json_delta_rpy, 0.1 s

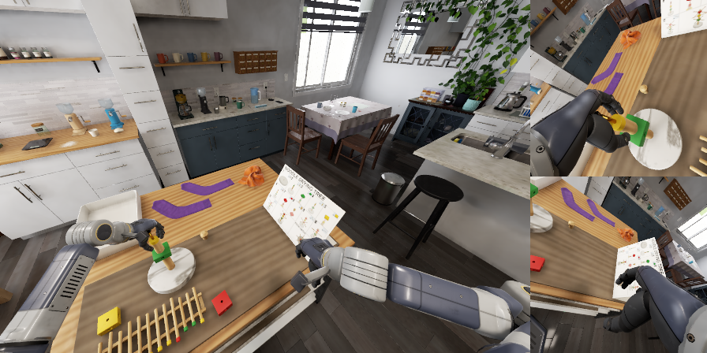R 364 -121 1191, 0 0 -100, 97 26 0, 70, tips 15 5 125, 24 90 126, 6 89 125, -10 40 66, -22 39 60. L 497 413 1111, -1 -1 -100, -99 11 1, 37, tips 15 -21 124, 24 -73 125, 7 -73 125, -10 -40 65, -21 -39 59. Base. Head 0 37. Camera 120 1 1706, 79 0 -61, 0 -100 0

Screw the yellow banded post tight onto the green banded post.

{"left": {"position": {"x": 0.2, "y": -0.3, "z": 0.1}, "rotation": {"roll": 0.0, "pitch": -0.1, "yaw": 10.3}, "grip": 0.39}}
